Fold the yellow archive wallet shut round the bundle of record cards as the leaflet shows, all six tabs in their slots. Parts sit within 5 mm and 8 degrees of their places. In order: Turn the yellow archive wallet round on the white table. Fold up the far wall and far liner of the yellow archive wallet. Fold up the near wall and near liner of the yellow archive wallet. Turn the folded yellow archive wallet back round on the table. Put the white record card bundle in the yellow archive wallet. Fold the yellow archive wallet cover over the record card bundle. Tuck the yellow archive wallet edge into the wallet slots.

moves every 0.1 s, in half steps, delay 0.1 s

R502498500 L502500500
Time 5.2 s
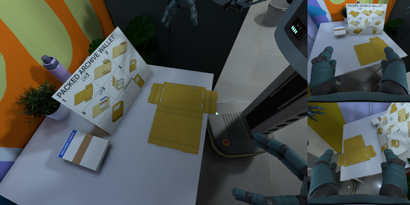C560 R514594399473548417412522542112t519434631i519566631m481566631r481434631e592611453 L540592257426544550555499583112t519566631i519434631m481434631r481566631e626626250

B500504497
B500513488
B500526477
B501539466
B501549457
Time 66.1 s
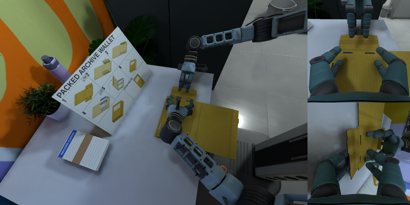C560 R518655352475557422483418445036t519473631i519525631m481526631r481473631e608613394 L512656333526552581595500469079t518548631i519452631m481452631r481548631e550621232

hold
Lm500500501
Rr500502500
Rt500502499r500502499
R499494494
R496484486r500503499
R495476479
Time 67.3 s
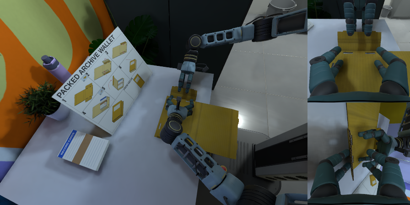C560 R517650347475558422483418445036t519474631i519525631m481526631r481473631e607613394 L512656333526552581595500470079t518548631i519452631m481452631r481548631e549621232

R499504496
R506518513r500503500 Lm500498501
R510528527
R513532534
R511526531r500501500 L502506498m500498500
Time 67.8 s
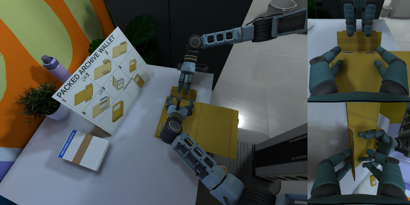C560 R517651348475557422483418445034t519475631i519525631m481526631r481476631e607613394 L512656333526552581595500470079t518548631i519452631m481452631r481548631e549621232

R507516521t500499500 L502490498
Rr500499500 L508476511500500498500
Rt500498500r500498500 L513466534506500497500
L523466559510500497500m500500499
L530476576512500498500m500501500r500501500
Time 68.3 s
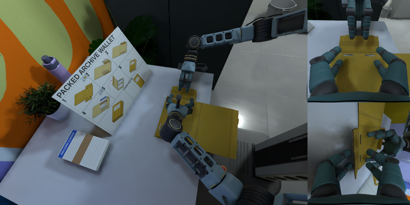C560 R518655353475557422483418445035t519475631i519525631m481526631r481476631e608613394 L513654335526552581595499470079t518548631i519452631m481451631r481547632e549620233

Rr500499500 L525486569510500499500
L514494542
L507496517r500500499
hold
hold
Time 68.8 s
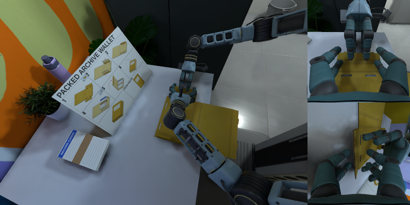C560 R519655353475557422483418445036t519474631i519525631m481526631r481474631e609613394 L517651347527547584595500469079t518548631i519452631m481452631r481548632e550621241

hold
L504510499
R499500496 L504520501
L504528501
L502530502
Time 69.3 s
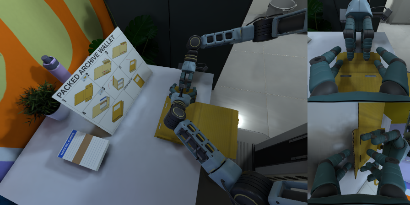C560 R519655353475557422483418445036t519474631i519525631m481526631r481474631e609613394 L517652347527547584595500470079t518548631i519452631m481452631r481548631e550621241

R502498498 L502530500
R501498496t500498500i500502500m500502500r500498500 L502526498
R499494490 L502522498
R496488484t500497500i500504500m500504500r500497500
R494484477 Lr500500501
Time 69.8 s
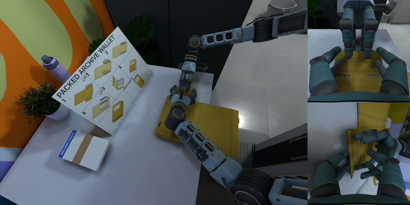C560 R518655352475557422483418445039t518472631i519526631m481527631r481472631e608613394 L517656348527546585595500470079t518548631i519452631m481452631r481548631e551621243

R492478473t500498500i500504500m500504500r500498500
R492476471500500500500 L502512498r500500501
R491476469502500500500t500501500i500504500m500504500r500502499
R491478467502500500500t500502500i500497500m500498500r500502500 Lm500499500
R491480467504500497500t500504500i500494499m500494499r500506500
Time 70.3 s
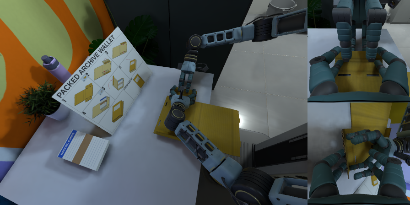C560 R517651349475559423482419444053t518462631i519531631m481531631r481462631e607613394 L517656348527547584595500470079t518548631i519452631m481452631r481549631e551621243

R491480469506500497500t500502500i500497500m500498500r500503500
R492482471506500497500t500504500i500497499m500496499r500506500e486490502 Lr500499501
R491482469506500499500t500503500i500501500m500501500r500504500 Lm500499500
R491484469504500499500t500502500i500505500m500505500r500502500
R492486471502500500500 L507512505r500498501
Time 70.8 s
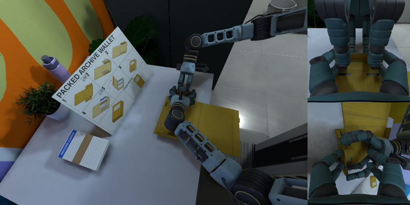C560 R516648345476564427480423439056t518455631i519527631m481527631r481455631e605611394 L517656347527547584595500470079t518548631i519452631m481452631r481549631e551621243

R494488473502500500500t500504501i500498500m500498500r500504501 L507512507
R494492477t500511501i500489498m500489498r500514501
Lr500497501
hold
Rm500496500
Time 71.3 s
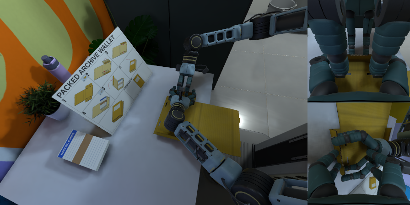C560 R515647342477567430479426436059t518448630i519523630m481523630r481447630e603610394 L517656347527547584595500469079t518548631i519452631m481452631r481549631e551621243

Ri500499500 Lm500499501
hold
R501496496t500507501r500508501 Lr500496501
R507500517492500503500t500500501m500501500r500500501 L507512507
R514504536500500500500t500498500i500502500m500503500r500498500 L505512505
R515512548516500496500t500498500i500503500r500498500 L504512501
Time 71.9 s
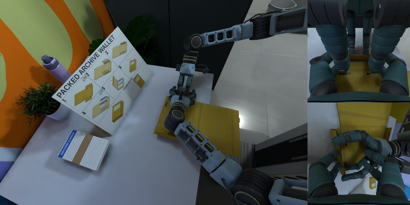C560 R516647344477566429480425437057t518447630i519520629m481520630r481447630e605610395 L517656347527547584595500470079t518548631i519452631m481452631r481549631e551621243

R519520560531500489500t500503501i500499502m500498502r500502501 L502506498
R523530573540500486500t500503501i500499502m500498502 L501498496m500500501
R523526573544500485500 L501490496
R519514560546500485500t500502501i500500501m500499500r500503501 L501480492r500497501
R514498536548500485500t500514500i500484494m500483493r500521500 L497472480498500500500m500501500r500499500
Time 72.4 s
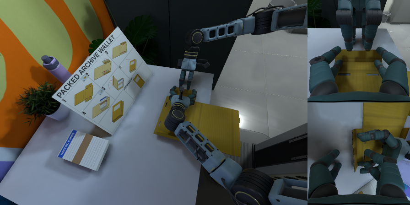C560 R520652356482580443475441423055t518449631i519520631m481520631r481448631e606606399 L517656347527547584595500470079t518548631i519452631m481451632r481547632e551621242

R508488515550500484500t500505500i500498500m500498500r500504500 L490472463494500501500r500502500e485492466
R502488502550500484500t500510499r500510499 L483474440492500503500r500502499e483490452
R500496498548500485500t500511499r500510499 L475484415490500503500r500502499e485490438
R499504496541500488500t500512500m500504501 L470492397492502503500m500500499
R499508492527500492500t500512500r500512500 L467500390
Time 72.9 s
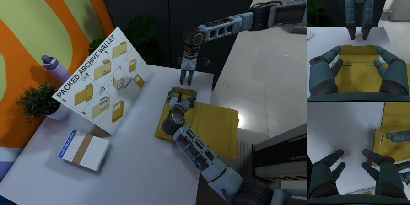C560 R522651362492596475471473408040t518461631i519517631m481516631r481460631e599602399 L514651338526551582595500470079t518548631i519452631m481452632r481547631e549620234

R499508490t500512500r500512500 L468504392498502500500
R498508488506500499500t500512500r500512500 L470510397
Rt500510500r500512500 L478516418
R501502496t500510497i500483494m500483494r500517495 L486522447
Rt500503500i500501500m500501500r500504500 L494528475
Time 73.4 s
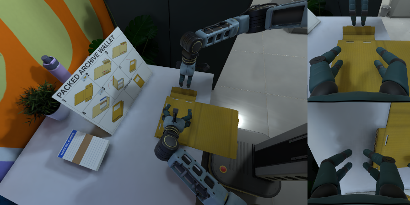C560 R521653360495599487470486406023t518479631i519518631m481518631r481477631e595602396 L507652317526553581595500469079t518548631i519452631m481452631r481548631e550619221

Rt500507498i500489496m500489496r500511496 L499532490
Rt500498501i500508502m500508502r500497502 L502526498
Rt500498501m500506502 L502516500
hold
Rr500497501
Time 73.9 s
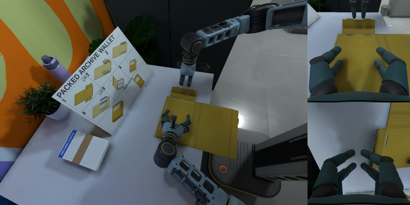C560 R521653360495599487470486406017t518483630i519515630m481515630r481484630e595602396 L506656314526552581595500469079t518548631i519452631m481452631r481548631e550619221

R498502498 Lm500500501
Lm500500501
R497500496 Lr500500501
R493498483
R489498467
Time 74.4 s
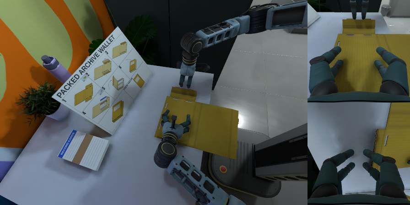C560 R521653360495599487470486406020t518482631i519518631m481518631r481482631e594602396 L506656314526552581595500469079t518548631i519452631m481452631r481548631e550620221

R485492454504500499500
R482488446508500497500
R482494446508500497500m500503501
R485502454508500497500i500504502m500504501
R488512463i500505502m500505501
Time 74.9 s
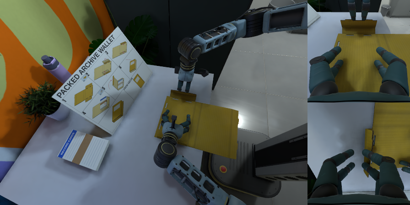C560 R518652350497599490470490405017t518482631i519515630m481515630r481482631e587602390 L506656314526552581595500469079t518548631i519452631m481452631r481548631e550620221

R492518473
R493524479498500500500i500506502m500506501
R495528481494500503500i500507503m500507502
R496524486i500509503m500508503
R499516492496500501500i500510503m500509503
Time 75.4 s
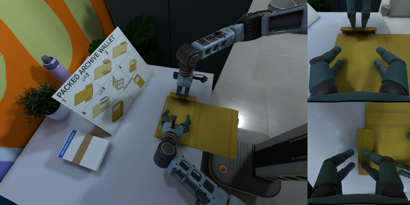C560 R516655346496599489470488405016t518482631i519514630m481517630r481482631e586604387 L506656314526552581595500469079t518548631i519452631m481452631r481548631e550619221

Ri500511503m500507502 Lm500499500
hold
Ri500506502
hold
R500508500498500502500i500503501m500499500
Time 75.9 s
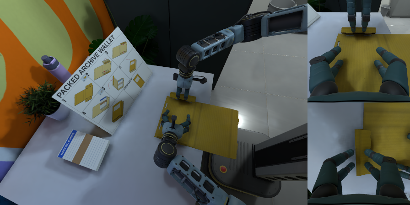C560 R516655345496599488470487406023t518482631i519521632m481523632r481482631e586604387 L506656314526552581595500469079t518548631i519452631m481452631r481548631e550620221

R498516498496500503500m500496499
R497522496494500503500i500501501m500495499
R497524496
R497522494500500500500i500500501
R497518492508500497500i500501500
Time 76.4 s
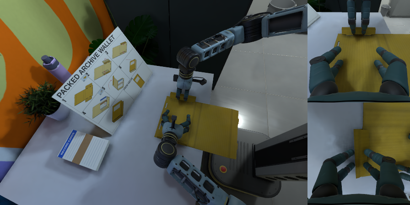C560 R516658345495599485470484406022t518482631i519520632m481519631r481482631e587605387 L506656314526552581595500469079t518548631i519452631m481452631r481548631e550620221

R497514492514500496500
R499514492517500493500i500499499
R499514494515500494500
Ri500499499m500503502 Lr500501500
Rt500502500m500504503
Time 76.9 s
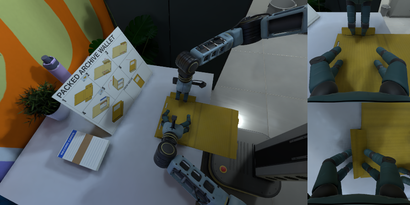C560 R516659344497600494470493405023t518480631i519519631m481515629r481479632e584605384 L506656314527552581595500469079t518548631i519452631m481451631r481547631e550619221

Rt500503499r500504499 Lr500502500
R500516500i500499500m500505504
Rt500504499m500506504r500505499
Rm500507504
R500514500t501505499i500499500r500506498
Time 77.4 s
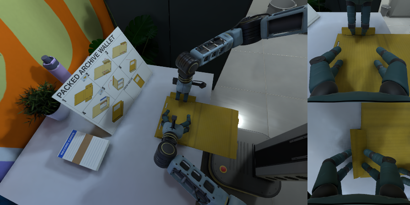C560 R516659343497600494470493405023t518480631i519519631m481515629r481479632e584605384 L506656314526552581595500469079t518548631i519452631m481451631r481547631e550619221

Rm500508505
R500512500m500509505r500507499
Rt500505499i500498500r500507499
Ri500499500m500510505 Lm500500501r500503501
R500516500500500498500m500510504
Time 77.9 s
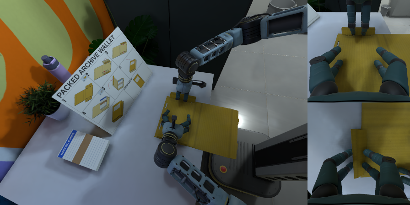C560 R516658344497600494470493405021t519481631i519518631m481516631r481481632e584605384 L506656314526552581595500469079t518548631i519452631m481451631r481547631e550619221

R500516500496500499500r500506498
R500518500494500499500m500511504 Lr500503500
R500518500494500499500t500504498r500506497
hold
Rm500512504 Lm500501500r500504499
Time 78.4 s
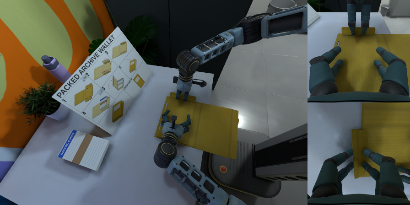C560 R516658344495599490470489405020t519483631i519518631m481516631r481482631e586605385 L506656314526552581595500469079t518548631i519452631m481452632r481547632e550619221

hold
hold
R497514496513500492500t499503499m500513503
R497512494525502488500 Lm500500499
R497510490530502487500
R496510486532500487500t500502500m500513504
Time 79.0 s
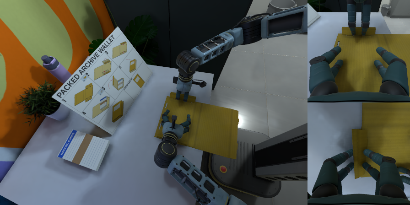C560 R516658344497600494470493405020t518483631i519519631m481517631r481483631e584605384 L506656314526552581595500469079t518548631i519452631m481452631r481548631e550620221

R496508486532500487500
R496508486534500487500 Lr500504500
R496506486534500487500i500499500m500514504r500506498 Lm500501501
R496504488532500487500m500515504r500507498
R497504490525500490500r500508498
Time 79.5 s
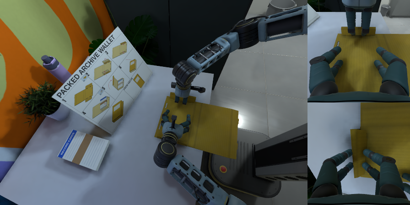C560 R515657342505598518469519407023t518479632i519518631m481516630r481479631e575601374 L506656314527552581595500469079t518548631i519452631m481452630r481548631e550619221

R497504492517500493500t501507498r500509498 Lr500504500
R499506494t501507497m500516504
R499508496
Rt500507497m500516504r500508497
Ri500498500 Lm500500501
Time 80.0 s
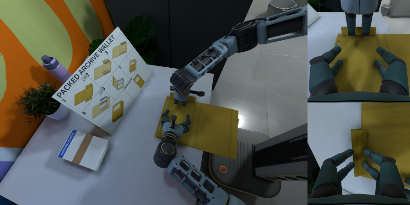C560 R515657342508596528470529409021t519481631i519518631m481517631r481482631e573600371 L506656314526552581595500469079t518548631i519452631m481452631r481548631e550619221

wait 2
Rt500505499m500516503
hold
R500512498r500506498
hold
Rm500517503r500506499 Lm500499500
hold
Rt499504499
Ri500498499
Rr500505498
R499512496500498498500
Rm500517502
Rt500504500i500500501
Ri500501500r500505499
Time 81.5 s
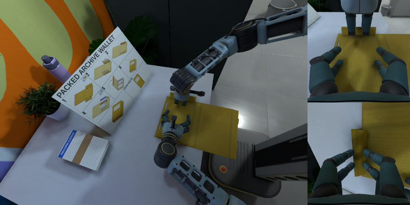C560 R515657342508596528470529409019t518482631i519517631m481518631r481483631e573600371 L506656314526552581595500469079t518548631i519452631m481452631r481548631e550620221

R500510498m500503501 Lr500503501
R500510500t501505499i500502501m500501500
Rm500499500
Ri500503501m500498499
Rt500505498m500497499
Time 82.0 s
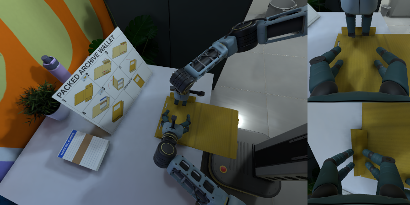C560 R515657342508596528471529409019t519481632i519516630m481525632r481481631e573600371 L506656314527552581595500469079t518548631i519452631m481452631r481548632e550619221

Ri500504502m500496500 Lm500499500r500504500
Rm500495500 Lr500504499
Rt500505498
Rm500497499 Lm500498500
R500508500498500500500t500503498i500507502m500500499r500505498
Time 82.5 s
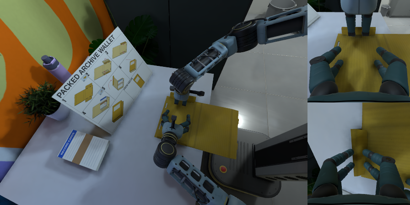C560 R515657342509596528471529409018t519482631i519516630m481519632r481481631e572600371 L506656314526552581595500469079t518548631i519452631m481452631r481548631e550619221

R503506504490500503500i500508502
R503506510481500507500r500504498
R504508512471500510500t500502499i500509502e532508552
R504510512461500512500t500501500 Lr500503500
R503514510457500512500i500508502r500502499
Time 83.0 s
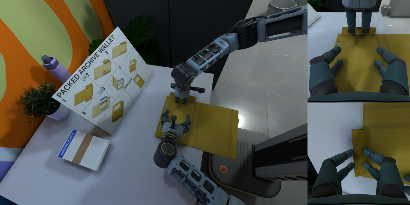C560 R516657343505599517470517406019t519483630i519518631m481520631r481483630e575601375 L506656314526552581595500469079t518548631i519452631m481452631r481548631e550620221

R503514508458500514500t500500501i500507502
R503512506469500511500t500500501i500499500r500502500
Ri500496499r500502500
Rt499500500i500495499m500501501
Ri500496499m500501501 Lm500497500
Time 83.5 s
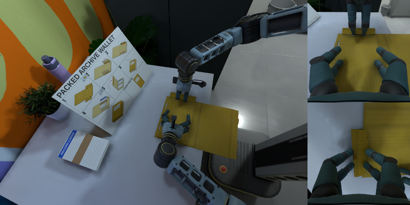C560 R516658345497600494470494405025t519481631i519522632m481519630r481481631e584604385 L506656314526552581595500469079t518548631i519452631m481452631r481548631e550620221

Rr500502500
Rm500502501
Rt500498500i500502500m500505501r500499500
R500506500t501497500r500498500
R500506502m500506501
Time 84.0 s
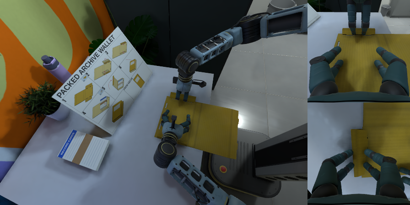C560 R516658344497600494469493405025t518480631i519521631m481520631r481480631e584604385 L506656314526552581595500469079t518548631i519452631m481452631r481548631e550620221

R501506504496500501500r500498500
R501504504494500501500
R501506504488500504500i500501500 Lr500502500
R500508502484500504500
R500508502486500504500i500501500
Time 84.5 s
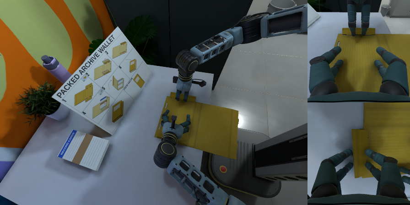C560 R516659345496599488470487406029t519478631i519522631m481524632r481478631e586605386 L506656314526552581595500469079t518548631i519452631m481452631r481548631e550620221

Rm500500499
Rm500499500 Lm500497500
hold
R500508500498500500500t499500501m500498500
Rr500499501
Lr500503500
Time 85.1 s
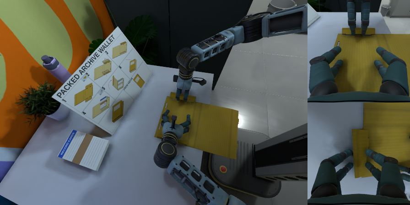C560 R516659345495599485470484406029t519478631i519523631m481524632r481478631e587605387 L506656314526552581595500469079t518548631i519452631m481452631r481548631e550620221

Rm500498500
R500510500t500509500i500491500r500509500
Rt500506498i500491497m500490497r500509497
hold
Rt500506498i500488497m500487497r500510497
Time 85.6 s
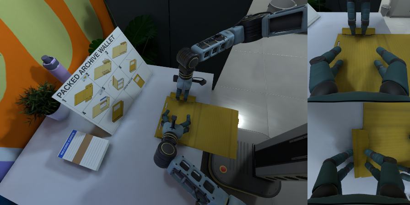C560 R516659345495599485470484406022t518482631i519521631m481521631r481482631e587605387 L506656314526552581595500469079t518548631i519452631m481452631r481548631e550620221

Rt500507498i500487496m500488497r500510497
Ri500486496m500487497r500511497
Rt500508498i500484494m500486495r500512496
Ri500482494m500484495r500513496
Rt500509497i500481493m500483494r500514495
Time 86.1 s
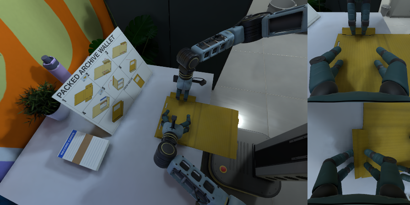C560 R516659345495599484470483406021t518483630i519520631m481520631r481483630e587605387 L506656314526552581595500469079t518548631i519452631m481452631r481548631e550620221

Rt500509497m500481493r500516494
Rt500509497i500480492m500480492r500515494
Rt500509497i500479492m500479492r500516494
Rt500509496i500478491m500478491r500516493
Rt500510496i500477490m500477490r500517492
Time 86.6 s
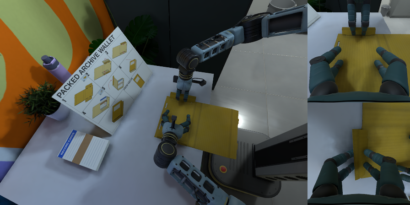C560 R516659344494599484470483406017t518486629i519519631m481519631r481487629e587605387 L506656314526552581595500469079t518548631i519452631m481452631r481548631e550620221

Ri500476490m500476490r500518492
Rt500511496i500475489m500475489r500519491 Lm500496499
Rt500512495i500474488m500474488r500520490
Ri500473487m500473487r500521490
Rt500513494i500471486m500471486r500522489
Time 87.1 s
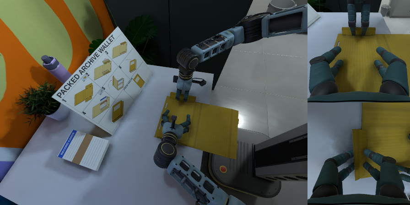C560 R516659344494598483470482406015t518487629i519519631m481519631r481488629e587606387 L506656314526552581595500469079t518548631i519452631m481452631r481548631e550620221

Lm500496500
Rt500514493i500469484m500469484r500523487
R503504504506500499500i500468483m500468483r500524486
R500506502508500497500t500515493i500467482m500467482r500525486
R500506502510500497500i500466481m500466481r500526485
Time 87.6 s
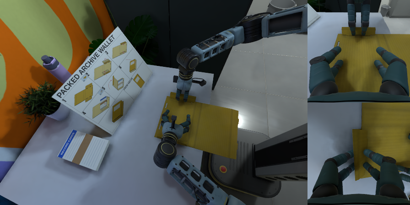C560 R516659344494598483470482406014t518488628i519518631m481519631r481488629e588606387 L506656314527552581595500469079t518548631i519452631m481452631r481548631e550620221

R500508500t500516492i500465480m500465480r500527484
R500508500510500497500
R500508500510500497500t500518491i500464479m500464479r500529482
R500508500510500497500i500463478m500463478r500530481
Rt500519490i500462477m500462477r500531480
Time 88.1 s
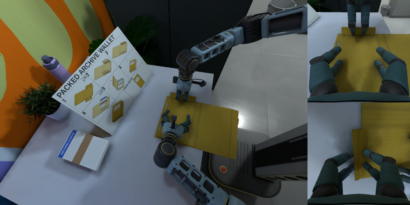C560 R516659344495599486470485406014t518488628i519518630m481518630r481488629e586605386 L506656314527552581595500469079t518548631i519452631m481452631r481548631e550620221

Lr500504500
Rt500520489i500461475m500461475r500533478
Lm500496501
hold
hold
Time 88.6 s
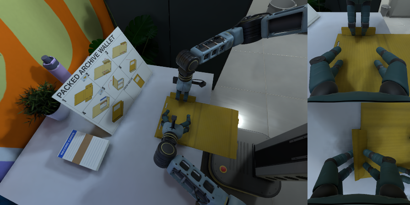C560 R516659344495599487470486406013t518488628i519517630m481517630r481488629e586605386 L506656314526552581595500469079t518548631i519452631m481452631r481548631e550620221

R500508500518500495500 Lm500496500
R499506496529500492500
R499504494535500489500
R497502492537500488500t500522488i500461475m500461475r500534476
R497502492536500486500 Lm500496499
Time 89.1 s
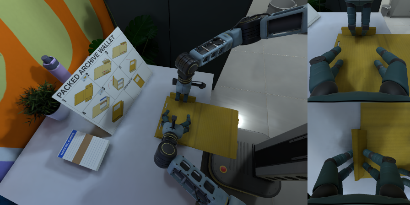C560 R515659343498600497470496405013t518487629i519517630m481517630r481488629e582604383 L506656314526552581595500469079t518548631i519452631m481452632r481548631e550620221

R499500490539500488500i500463477m500463476
R499498490537500488500
R499496492535500489500i500464478m500464478 Lr500504499
R499492492525500492500i500469481m500469481r500534476
R499492494518500495500
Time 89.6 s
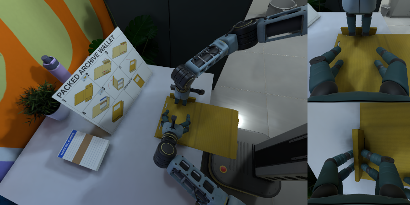C560 R515659342506598520470521407008t518488629i519512628m481512628r481488629e575601374 L506656314526552581595500469079t518548631i519452631m481453631r481549631e550620220

Lr500502500
R500494498 Lm500495500
Lm500494500
hold
hold
R497494494510500497500
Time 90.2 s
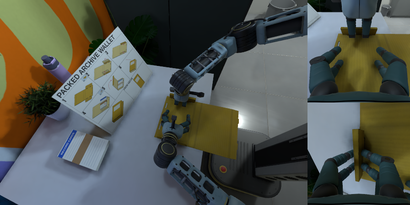C560 R515659342508596527471528409008t518488628i519512628m481512628r481489629e573601371 L506656314526552581595500469079t518548631i519452631m481452631r481549631e550620220

R496494488518500495500 Lr500502501
R496492484523500492500r500535475
R495492482523500492500 Lr500502501
R495492482521500493500
R496490484519500495500t501522487i500471482m500471482r500535474 Lm500494499
